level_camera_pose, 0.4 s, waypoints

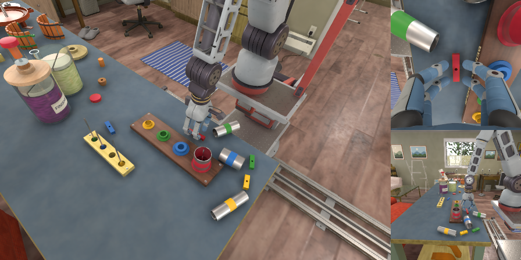R 44 587 491, 0 100 0, -53 0 -85, 26, tips 18 -21 147, 18 21 147, -18 21 147, -18 -21 147. Camera 623, 5 77 64, 100 -6 0
R511647373500600500447500415026t500500500i500500500m500500500r500500500

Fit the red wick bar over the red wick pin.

R511651373500600500447500415026
